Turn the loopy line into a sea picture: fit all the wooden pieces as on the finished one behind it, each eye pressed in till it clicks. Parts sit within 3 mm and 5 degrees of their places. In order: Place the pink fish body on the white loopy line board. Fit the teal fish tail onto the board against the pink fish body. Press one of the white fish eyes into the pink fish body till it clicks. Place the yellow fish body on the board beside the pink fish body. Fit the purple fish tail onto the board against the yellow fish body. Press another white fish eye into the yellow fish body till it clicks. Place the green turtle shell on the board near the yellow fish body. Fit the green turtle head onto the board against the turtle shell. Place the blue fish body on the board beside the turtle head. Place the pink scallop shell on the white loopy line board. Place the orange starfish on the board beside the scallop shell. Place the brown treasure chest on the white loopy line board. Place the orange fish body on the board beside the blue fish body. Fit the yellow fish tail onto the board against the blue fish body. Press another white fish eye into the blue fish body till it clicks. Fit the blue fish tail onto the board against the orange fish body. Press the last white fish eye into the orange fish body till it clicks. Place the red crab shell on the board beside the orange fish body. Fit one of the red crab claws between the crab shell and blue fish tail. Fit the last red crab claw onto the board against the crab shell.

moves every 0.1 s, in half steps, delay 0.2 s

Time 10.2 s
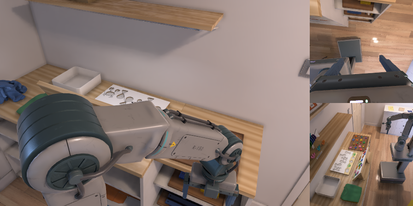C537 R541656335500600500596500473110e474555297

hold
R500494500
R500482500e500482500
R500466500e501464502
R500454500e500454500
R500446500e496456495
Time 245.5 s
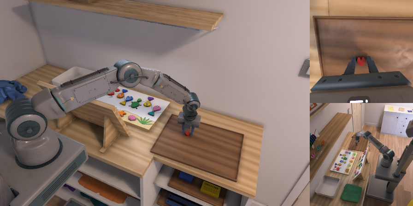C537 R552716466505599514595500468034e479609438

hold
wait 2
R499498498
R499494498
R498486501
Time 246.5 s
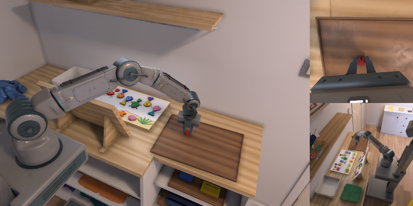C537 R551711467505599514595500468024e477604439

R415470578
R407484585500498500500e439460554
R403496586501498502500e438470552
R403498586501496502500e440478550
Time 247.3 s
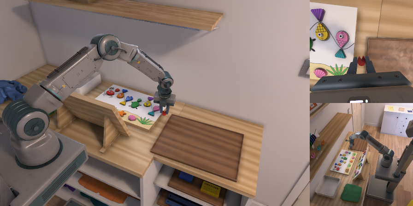C537 R514703501504599513596500471024e453589459

R403500586500496500500
R403500586
R403500588
R403498588502498499500e431512540
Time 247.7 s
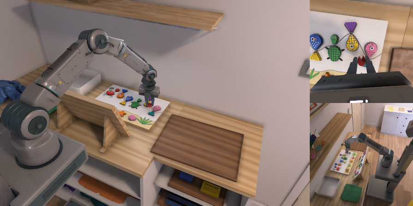C537 R496703517504599513596500473024e440589468

R403500586502496501500e432518537
R403500586e435524534
R403500586500498500500e438528531
R401500586e440532529
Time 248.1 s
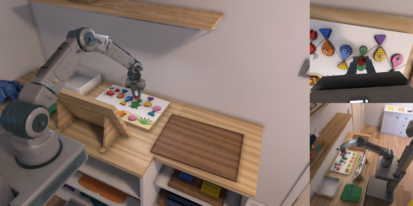C537 R475703536503599514597500474024e425593476

R401500586500496500500e444540528
R404500583
R411502579
R417504571502498499500
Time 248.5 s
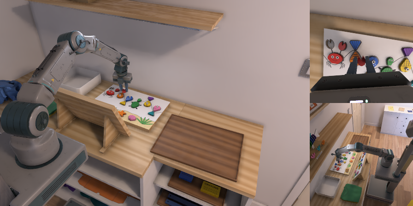C537 R452703557503599513597500476024e413601482

R434510558
R452514542500498500500
R472514525
R485510513
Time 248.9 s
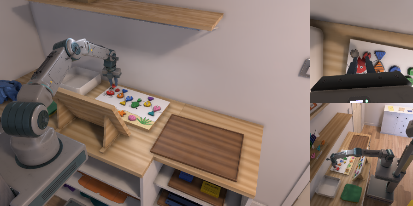C537 R439705568504599514597500477024e408612486

hold
hold
hold
hold
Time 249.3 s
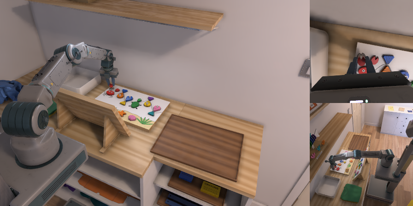C537 R436706571503599513597500477024e407615486

hold
hold
R500500500
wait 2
R500510500500498500500
R500520500500496500500
R500524500
R500518500
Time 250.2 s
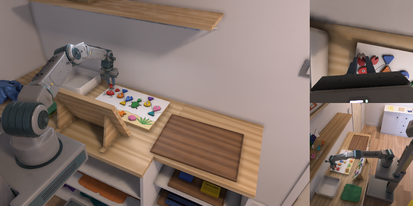C537 R436708571503599513598500479024e408617486

R499516498
R499512498
R500510500
R500508500
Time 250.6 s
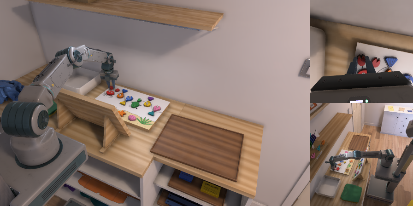C537 R436712571503599513598500479024e408619487

R500504500
hold
hold
R500502500500500500516
hold
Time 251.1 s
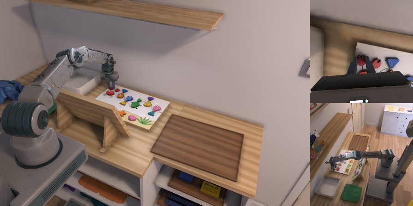C537 R436713571503599514598500479024e408620487

hold
hold
R500496500
R500488500
R499464490
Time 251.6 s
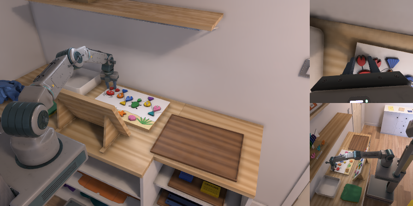C537 R436712571503599513598500479040e408620487

R497438476
R492418459
R488412441e465380469
R487414437e468386462
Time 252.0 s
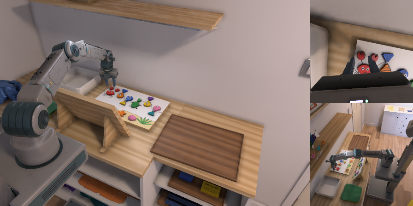C537 R435699565503599514598500479040e405605485

R490420445e476406461
R495438462e485434471
R500462479e493464483
R500484492e498486492
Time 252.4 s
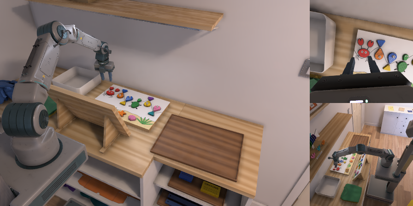C537 R433685555503599514598500479040e399584477

R499496498e499498498
hold
hold
hold
